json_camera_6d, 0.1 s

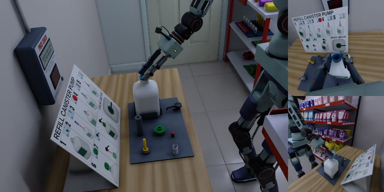R 5 -98 1106, -67 72 19, -35 -54 77, 36. Camera 804, -10 -79 -60
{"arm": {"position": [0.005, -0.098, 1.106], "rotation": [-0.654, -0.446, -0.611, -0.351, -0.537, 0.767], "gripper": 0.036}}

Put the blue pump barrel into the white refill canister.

{"arm": {"position": [0.005, -0.099, 1.106], "rotation": [-0.653, -0.447, -0.612, -0.351, -0.537, 0.767], "gripper": 0.049}}
